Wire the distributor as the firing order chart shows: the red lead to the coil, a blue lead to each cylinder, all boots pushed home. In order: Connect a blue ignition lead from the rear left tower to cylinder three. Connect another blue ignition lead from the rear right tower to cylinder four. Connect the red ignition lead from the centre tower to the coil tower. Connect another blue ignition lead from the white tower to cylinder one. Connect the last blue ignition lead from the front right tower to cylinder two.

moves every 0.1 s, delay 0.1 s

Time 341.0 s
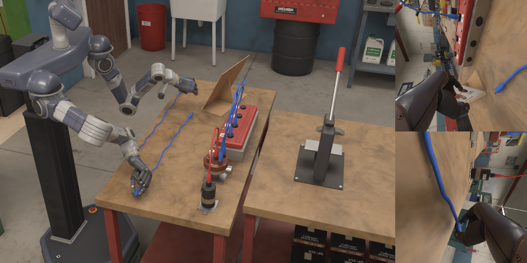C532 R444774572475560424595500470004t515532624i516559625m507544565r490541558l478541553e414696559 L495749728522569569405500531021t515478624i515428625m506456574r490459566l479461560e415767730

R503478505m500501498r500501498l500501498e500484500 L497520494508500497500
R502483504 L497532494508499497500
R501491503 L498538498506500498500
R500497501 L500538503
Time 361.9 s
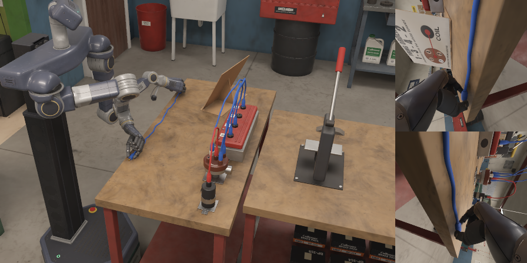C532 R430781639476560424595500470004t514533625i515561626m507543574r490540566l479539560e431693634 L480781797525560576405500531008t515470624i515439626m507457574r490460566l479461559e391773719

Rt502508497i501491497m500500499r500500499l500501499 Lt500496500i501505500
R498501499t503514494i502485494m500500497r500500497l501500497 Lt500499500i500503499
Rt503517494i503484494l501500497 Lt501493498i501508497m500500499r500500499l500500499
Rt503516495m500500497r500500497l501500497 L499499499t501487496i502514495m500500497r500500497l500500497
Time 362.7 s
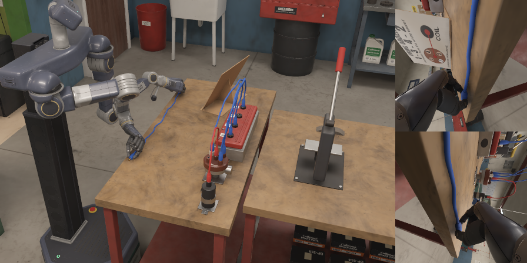C532 R430781639476560424595500470003t514534624i516560626m507544568r491540560l479539554e431693634 L480781797525560576405500531004t515468624i517442626m507456570r490460562l479460555e391773719

R500485503t503515495m500500497r499501497l500501498 L498484496t502487496i501513495m500500497r500500497l500500498
R500480504 L497479495t501492498i500508497m500500497l500500498
R500480504m500500497 L497480495t501493498i500507498m500500497r500499497l500500498
R500485502m500501498r500501499l500501499e498489501 L498484496
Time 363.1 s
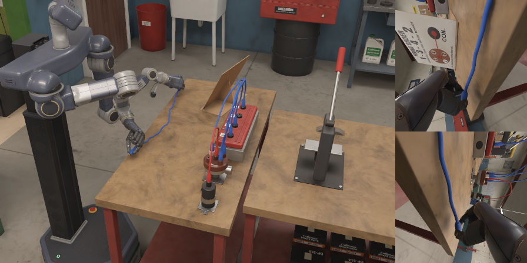C532 R430773641476560424595500470003t515534624i516560626m507544565r490541557l479540552e431688633 L479773795525560576405500531005t515468624i516441626m507456566r491459558l479460553e391773720

R500492501 L499491498m500499498r499499499l500499499
R499497500 Lr499498499
Rm500501499r500501499l500501499 L499499499
hold
hold
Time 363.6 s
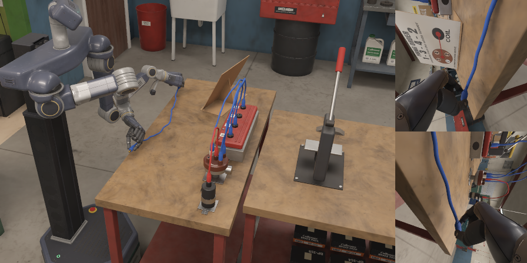C532 R431771641476560424595500470004t515534624i516560626m507546562r490542556l478542551e430686633 L479771794525560576405500531005t515468624i516441626m507455564r490457557l479459552e392773721

hold
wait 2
L498494499t502489497i502511496
L498489499t502486496i502514495
L499490500i502514495m500500499
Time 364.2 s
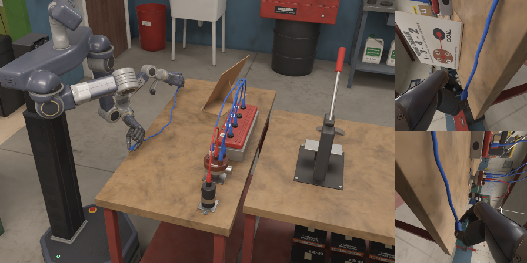C532 R431771641476560424595500470004t515534624i516560626m507546562r490542556l478542551e430686633 L479769794525560576405500531005t515468624i516442625m507455564r490457557l479459552e392773722

Lt502485496i502515495r500500499l500499499
hold
L499499499
hold
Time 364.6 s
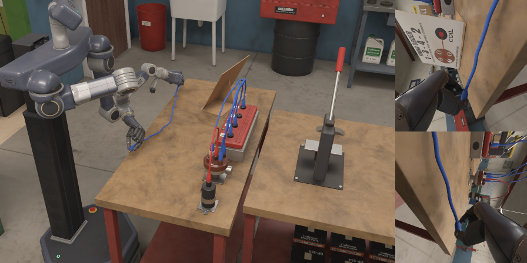C532 R431771641476560424595500470004t515534624i516560625m507546562r490542556l478542551e430686633 L479768794525560576405500531005t515468624i516442626m507455563r490457556l478458551e392773723

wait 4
R501492499502502498500 L501493494497498499500
R504484497504504495500 L504485487493496498500
R506474494507506492500 L509475478489494497500
R508465493509507489500e497468478 L512468472486493497500
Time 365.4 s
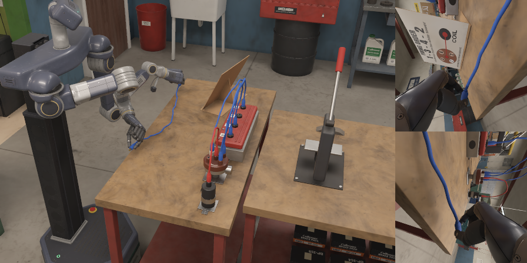C532 R432767640476565427594497466004t515534624i516560625m507546562r490542556l478542551e431681628 L481764791523565572404504527005t515468624i516442626m507455563r490457556l478458551e395772726

R510461492510508488500e496468473 L513464469485492496500
R510461492510508488500e498479467 L512464469484491495500
R512465491510509488500t504515495r500501500e499488465 L512468470483491495500
R515470489510509488500e498492466 L511473472483491496500
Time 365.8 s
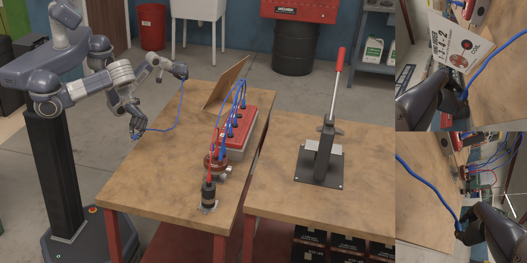C532 R437751638482579441588486454004t515534624i516560625m507546562r490542556l478542551e429670614 L487750777519579558402515513004t515468624i516442626m507455563r490457556l478458551e405768737

R520477487510508488500e497494467 L509478474484492496500
R523482486510508488500e497498468 L507482475484492496500
R523485485510508488500e496499470 L506484476484491496500
R523486485510508487500e495500471 L506485477484491495500
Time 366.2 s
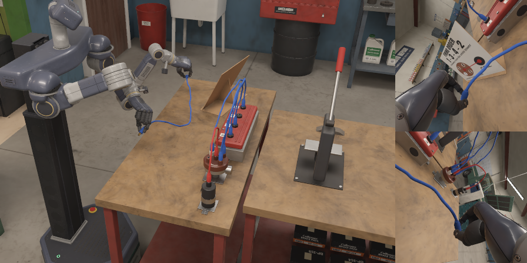C532 R448741632491590458576479439004t517534624i516560625m507546562r490543556l478542551e428668600 L491741764518591537403522493004t515468624i516442626m507455563r490457556l478458551e415763741

R524486485510508487500t500515495e494499474 L506486477484492495500
R524486485510509487500e494501474 L506485477484492496500
R524485485510508487500 L506485477484492496500
R524486485510508488500 L507486476484491496500
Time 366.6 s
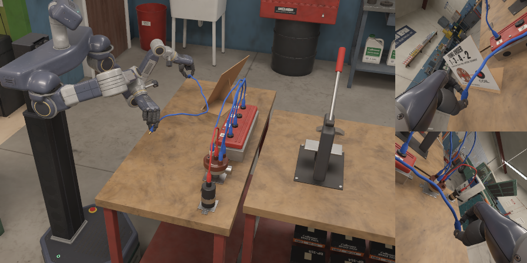C532 R459736627503596471565476428004t517534624i516560625m507546562r490543556l478542551e425668588 L494735754520596519406524477004t515468624i516442626m507455563r490457556l478458551e423759741

R523486485510508488500e493503477 L506486476484491495500
R523487485511508487500 L506486476484492495500
R523488485511508487500 L508487476484492496500
R524489484510508488500 L511489475485492496500
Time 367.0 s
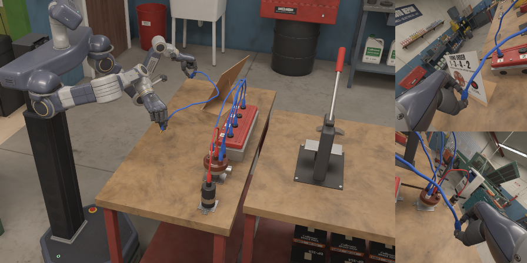C532 R470730621519597485550477417004t516534624i516560625m507546562r490543556l478542551e421669579 L498730743525597498411522459004t515468624i516442626m507455563r490457556l478458551e431756738

R526495484510508488500 L520496473486492496500
R527501483510509487500 L530502469487493496500
R528505481510509487500 L536505467488494496500t502484495i503516494e510498484
R528507481510508487500 L537506466488494496500e510497485
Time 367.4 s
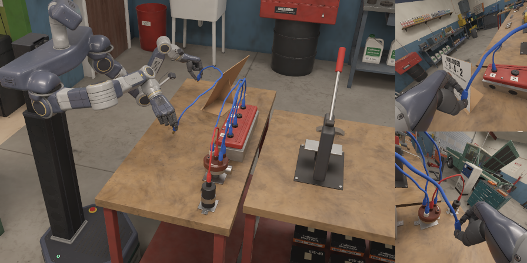C532 R483729614535594496535483408004t516534624i516560625m507546562r490543556l478542551e420674573 L509729730531593481418517445004t515468624i516442626m507455563r490457556l478458551e436755731

R528507482510508487500 L537507466488494497500t502480493i504520492
R528507482511508487500 L538507466489494496500t503477492i504522490
R528507482511508488500 L538507466489493496500t503475490i503525488
R527509483509507489500 L538508466488493496500t505472488i504528486
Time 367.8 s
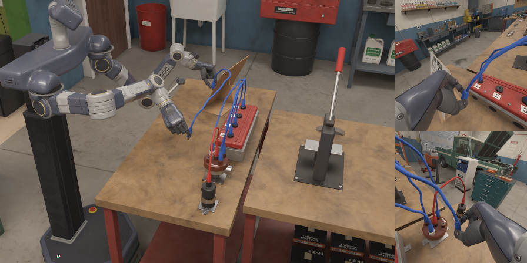C532 R499732605554584505519494402004t516534624i516560625m507546562r490543556l478542551e419681569 L528733712538586467425508434004t514468624i516442625m507455563r490457556l478458551e441753724

R524513487507506491500e503515499 L538508467488494496500t505469486i506530484
R520518492505504493500 L537508468489494496500
R517521496 L531512474491495497500
R514523498 L525517480494497497500t506470486
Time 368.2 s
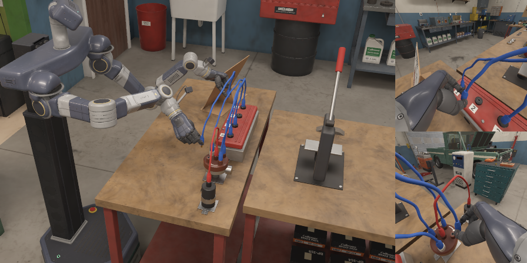C532 R509740601562578508513500401004t516534624i516560625m507546562r490543556l478542551e421688569 L545737698545578457431500428003t514467624i516442626m507455563r490457556l478458551e445750716

R510519499 L519522487
R506513500 L514524491
R502506500 L509520494
Re502499503 L506514496e500500501
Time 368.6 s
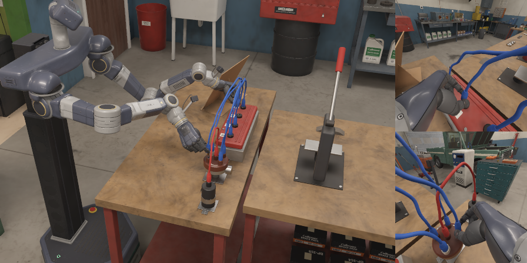C532 R513746601562578508513500401004t516534624i516560625m507546562r490543556l478542551e423693571 L552746693546577456432499427003t514467624i516442626m507455563r490457556l478458551e445750713

L502506499t505473489i505527487
Lt504481494i503519492m500499499r500499499
Lt504486496i502514495
hold
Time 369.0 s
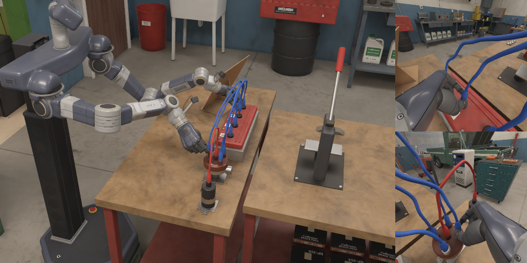C532 R513746601562578508513500401004t516534624i516560625m507546562r490543556l478542551e423692571 L553749693547577456432499427004t515468624i516442626m507455562r490457556l478458551e445750714

L499499499
hold
R499498500
hold
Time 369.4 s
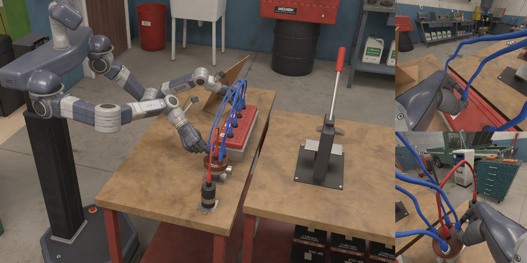C532 R513746601562578508513500401004t516534624i516560625m507546562r490543556l478542551e423692571 L553749693547577456432500427005t516468624i516442626m507454562r490457555l478458551e445750714

hold
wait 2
Rt500515495i502484494
R499500500 L499500501
R499502499 L499501501
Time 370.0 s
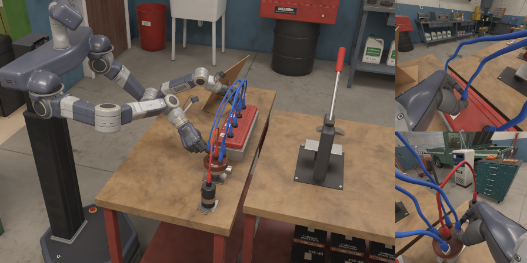C532 R513746601562578508513500401004t515534624i516560625m507546562r490543556l478542551e423692571 L553749693547577456432500427005t516468624i516442626m507454562r490457555l478458551e445750714

R499503499 L499503501
R498504499 L499504501
R498505500 L499504501500499500500
R499504500 L499503500
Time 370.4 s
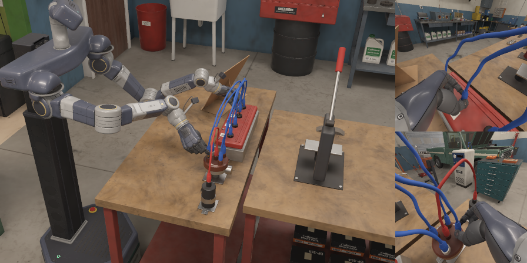C532 R513748601562578508513500401004t515534624i516560625m507546562r490543556l478542551e423693571 L553751693547577456432500426005t516468624i516442626m507454562r490457555l478458551e444751714

R499503500 L498503499
R498504500 L498504500
R498504500 L499503500t501484495
R499504500 Lt501483494i503515494
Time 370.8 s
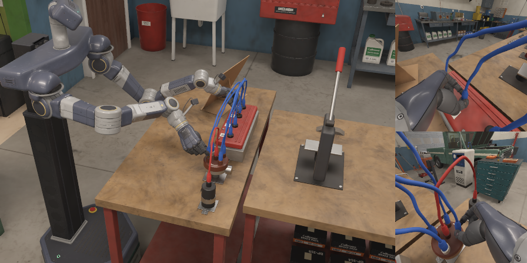C532 R513749601563577508513500401004t516534624i516560625m507546562r490543556l478542551e423694571 L553752693547576456433500426005t517468624i516442626m507454562r490457555l478458551e444751714

Lt501480493i504518492
Lt501477492i504521491
Lt502474490i503524489
L500501500t502471488i503527487
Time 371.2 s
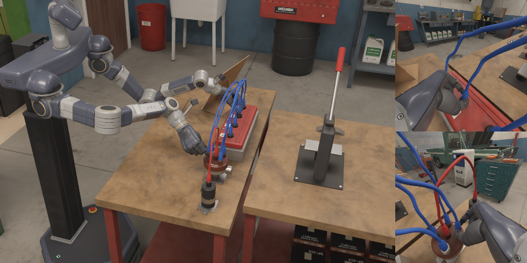C532 R513749601563577508513500401004t516534624i516560625m507546562r490543556l478542551e423694571 L553752693547577456433500426004t516468624i516443625m507454562r490457555l478458551e444752714

Lt503470487i506528486
Lt503469486i506529485
hold
Rt499515495
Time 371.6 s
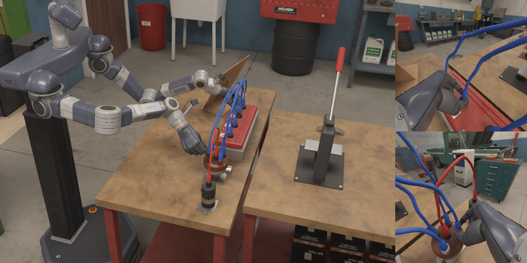C532 R513749601563577508513500401004t516534624i516560625m507546562r490543556l478542551e423694571 L553752693547576456433500426004t516467624i516442625m507454562r490457555l478458551e444751714

hold
R498504500
hold
R499503500
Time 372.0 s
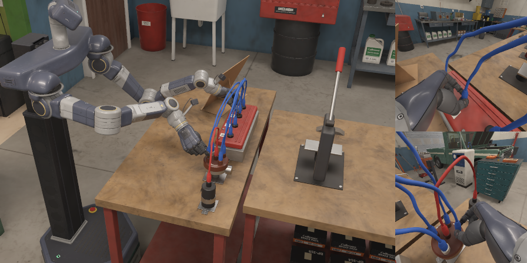C532 R513749601563577508513500401004t516534624i516560625m507546562r490543556l478542551e423694571 L553752693547576456432500426004t516467624i516442625m507454562r490457555l478458551e444751714

R499502500
R498502500
R498501501
R499501501
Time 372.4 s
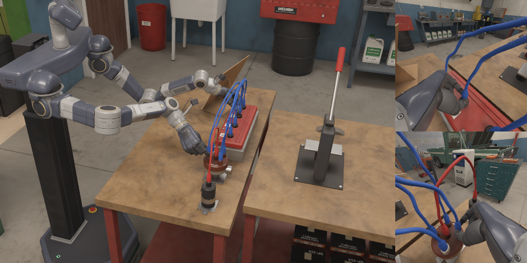C532 R513749601563578508513500401004t516534624i516560625m507546562r490543556l478542551e423694571 L553752693547577456432500426004t516467624i516442625m507454562r490457555l478458551e444751714

R500501501
R501500500
hold
R499502501
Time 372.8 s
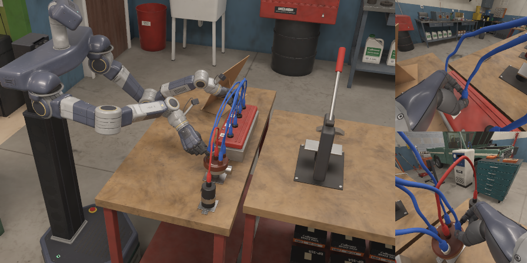C532 R513749601562578508513500401004t515534624i516560625m507546562r490543556l478542551e423694572 L553752693547577456432499426004t516467624i516442625m507454562r490457555l478458551e444752714

hold
R499502499
R499502499 Lt502470487i506530485
R499502499
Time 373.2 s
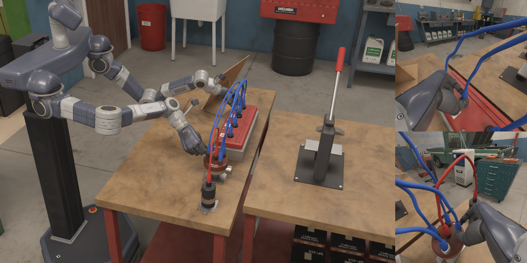C532 R513749601562578508513500401004t515534624i516560625m507546562r490543556l478542551e423694572 L553752693547577456432499426004t516467624i516442625m507454562r490457555l478458551e444751714

R499503500
hold
R499503499
R499504499
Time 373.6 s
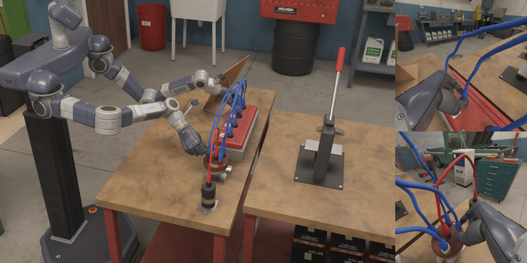C532 R513750601563578508513500401004t515534624i516559625m507546562r490543556l478542551e423695572 L553752693547576456433499426004t516467624i516442625m507454562r490457555l478458551e444751714

hold
R499504500
R500503500
R500503500
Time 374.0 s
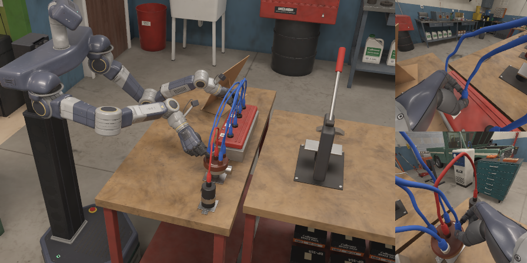C532 R513750601563578508513500401004t515534624i516559625m507545562r490543556l478542551e423695572 L553752693547577456433499426004t516467624i516442625m507454562r490457555l478458551e444751714

R499503500
R499504499
R499504499
hold
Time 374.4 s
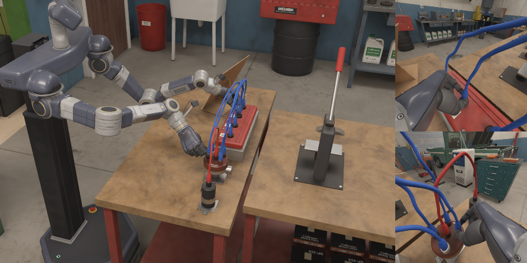C532 R513751601563577508513500401004t515534624i516559625m507546562r490543556l478542551e423695572 L553752693547576456433499426004t516467624i516442625m507454562r490457555l478458551e444751714

R499505500
hold
hold
hold
R500500500500500500500 L500500500
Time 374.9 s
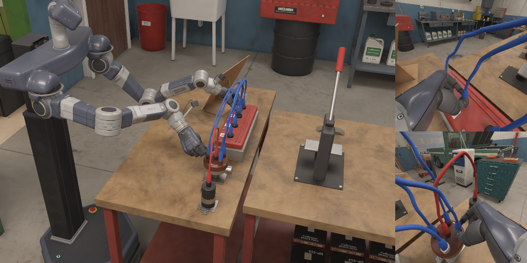C532 R513751601563577508513500401004t515533624i516559625m507546562r490543556l478542551e423696572 L553752693547576456433499426004t516467624i516442625m507454562r490457555l478458551e444751714

hold
hold
L499500500t501470487i506530484
hold
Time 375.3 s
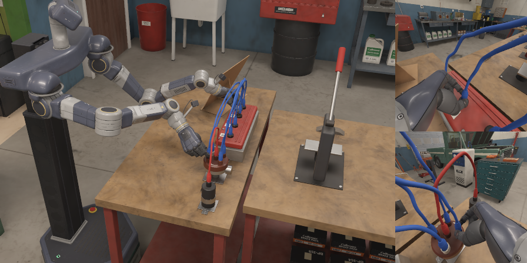C532 R513751601563577508513500401004t515533624i516559625m507545562r490543556l478542551e423696572 L553752693547577456433499426004t516467624i516442625m507454562r490457555l478458551e444751714

hold
R499504500t500518494i503481492 L499503500
R499506500t502528489i506472487m500499501l500500501 L499506500
R499509500t502529487i506471485 L499509500
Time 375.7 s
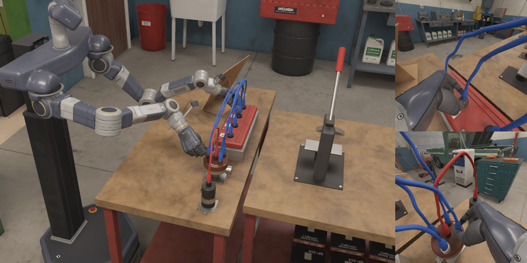C532 R513751601564577508513500401003t515534624i516559625m507545563r490543556l478542551e423696572 L553753693548576456433500426004t515467624i516442625m507454562r490457555l478458551e443752714

R500512500 L500512500
R500514500m499500500 L500512500
R500515500 L500514500
R501515500 L501517500
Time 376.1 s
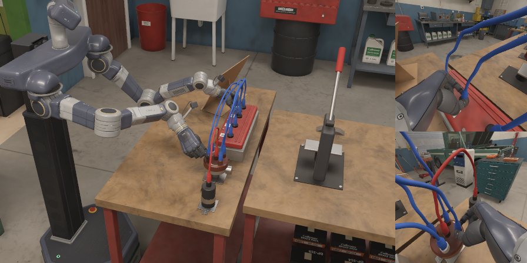C532 R513753601564576508513499401003t516533624i516558624m506545563r490543556l478542551e424698572 L553754693549575456432500426004t516467624i516443625m507454562r490457555l478458551e442753714

R501516501t502530487i505473487l501500499 L501519500
R501516501
hold
hold
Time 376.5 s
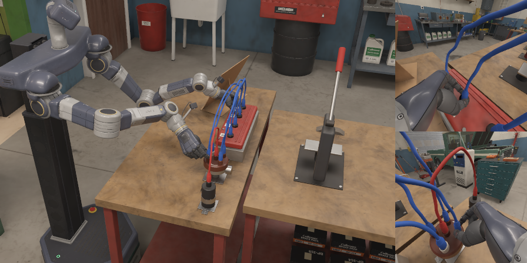C532 R513753601565576508513499401003t518533624i517558625m506545563r490543556l478542551e424698572 L553755693549575456432501426004t516467624i516443625m507454562r490457555l478458551e442753714

R501510501t501529488i504475488 L501509500t500472489i505527487
R501505501t500525490i503478490 L501503500t499476491i504524489
R501501501t500523492i503480492e501495501 L501498500t499478492i504522491e500499499
R501497501t500521492i502481492 L500494500t500479493i504520492e503496501
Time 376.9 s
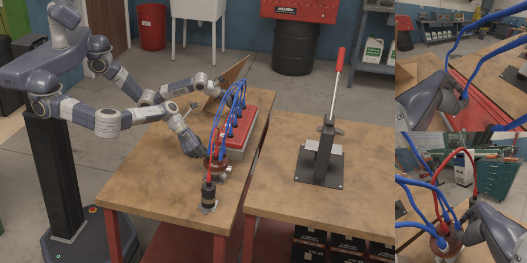C532 R513753601563577508513500401003t517533624i518559625m506545563r490543556l479542551e424697572 L553754693547576456432500426004t515468624i516443625m507454562r490457555l478458551e443753713

R501496501t500520493i501482493 L500494500t500480493i503519492
Ri502483493 Lt501481493i500518492
Rt503519494i503483494 L499494500i497516493
Rt503518494 Lt506482494
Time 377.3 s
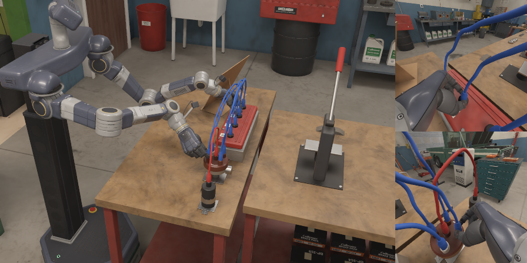C532 R513752601563578508512500401003t515533624i516559625m506545563r490543556l479542551e424696572 L553754693547577456433499426004t511468624i517443626m507454562r490457555l478458551e443752714

Ri503484494
Rt503517494
Rt501509498i501492498 L499497501t503491498i501508497
R500500500t499500500i499500500 L499498501t499500500i499500500
R500501500t500499500i499501500 L499499501t500501500i500498500
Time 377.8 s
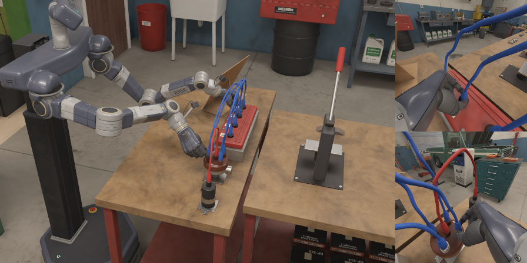C532 R513752601563578508512500401005t515533625i516560625m506545563r490543556l479542551e424696572 L553753693547577456433499426006t511469624i517442626m507454562r490457555l478458551e443752714

Rt500498500i500502500 Lt500502500i500497500
R500502500t500497500i500503500 L499501500t501503500i500496500
Rt500495500i500505500m500500502r500499502l500499501 L499502500t502505500i499493500m500501503r500501502l500501501
R498499499m500499505r500500504l500498505 L497500500t503504500m500502507r500504504l501503503
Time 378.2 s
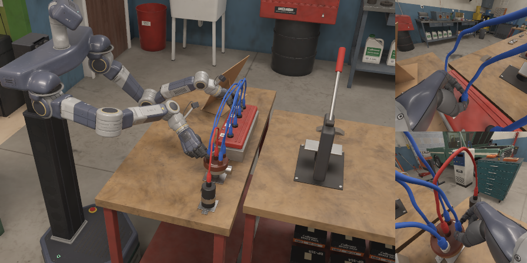C532 R513753601563577508513500401010t515529625i516564625m506545564r490543556l478542551e424697572 L553753693547577456433500426013t512474624i517437626m507455563r490457556l478458551e443752714

R495495499m500499504r500499504l500499504 L495497502t503501500i499496500m500502507r500501505l500501504
R491490499m500499507l501498504 L493491504t502498500m499501507r500501503l500500504
R488487499m500500505r500497504l501499504 L491487507m500500502r500499504l500501504
R484484498m500500505r500498504l500499504 L487484509i499500500m500500502r500500504l501501504
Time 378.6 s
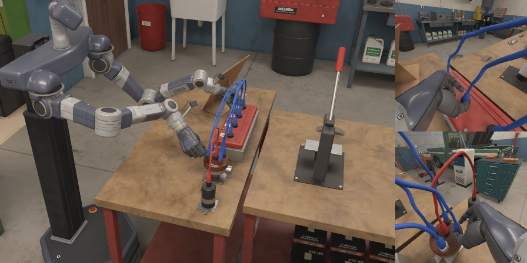C532 R510749601563577508513500401013t515527624i516567626m506543571r490541561l479539556e422695570 L551750695547577456433500426014t514474624i516433626m506457571r490459561l478460556e443752715

R478482499r500499504 L481483512m500500502l501501503
R471479502e490486488 L474480514r500500502
R465476506m500501501r500500502e490482490 L467476514m500500502l500500501
R463472509e491481493 L463472513m500499502r500501501
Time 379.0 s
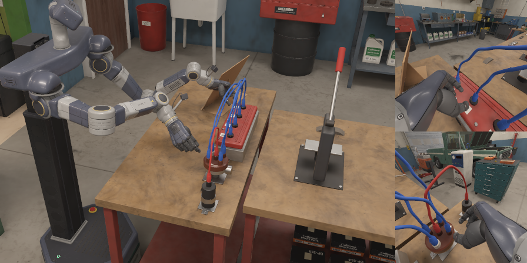C532 R499740602563577508513500401013t515527624i516567626m506543574r490540566l478539559e418688565 L541742701548577457433500426013t515473624i515433626m506457573r490459565l479461559e440755717

R463470513e492482495 L462470509r500501501
R465469515e495483499 L463468506
R467469517e497483502 L463468504
R472473516e499486504 L467473502
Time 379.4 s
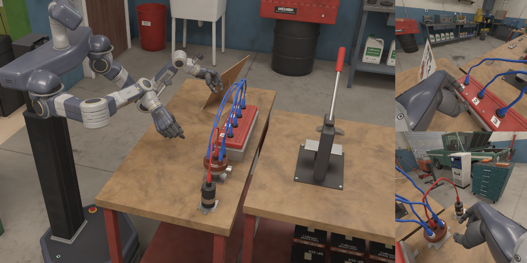C532 R482726609563577508513500401014t515527624i516567626m506544574r490540566l478539559e415680563 L523727704548576457433500426014t515473624i515433626m506456574r490460566l478461559e440755719

R479481514e501491505 L475481500
R487490509e502495505 L485489499
R495496504 L493495499
hold
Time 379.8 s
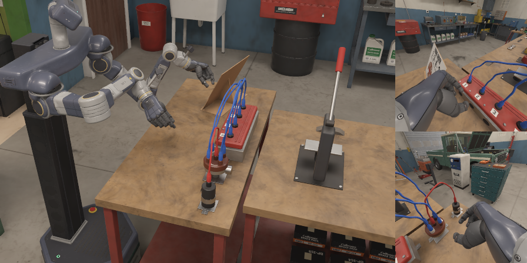C532 R478722612563577508513500401014t515527624i516567626m506544574r490540566l478539559e415677565 L517723704547577456433500426014t515473624i515433626m506456574r490460566l478461559e441754719

hold
hold
R498499500
hold
L499500500
